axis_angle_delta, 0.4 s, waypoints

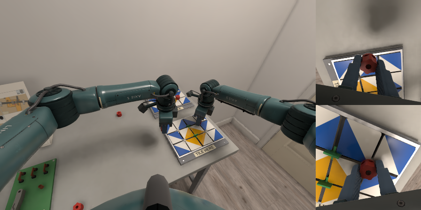R 572 -213 39, 1 1 -100, 85 -52 0, 26. L 472 -28 114, 0 0 -100, 100 0 0, 26. Base. Head 0 42. Camera 113 0 572, 74 0 -67, 0 -100 0

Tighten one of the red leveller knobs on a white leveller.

right position: 0.0 0.0 0.0; rotation: 0.01 0.01 -1.00 44.4; gripper: 0.0
left position: 0.0 0.0 0.0; rotation: -0.50 0.31 -0.81 0.2; gripper: 0.0
base: 0.0 0.0 0.0
head: -0.1 0.0
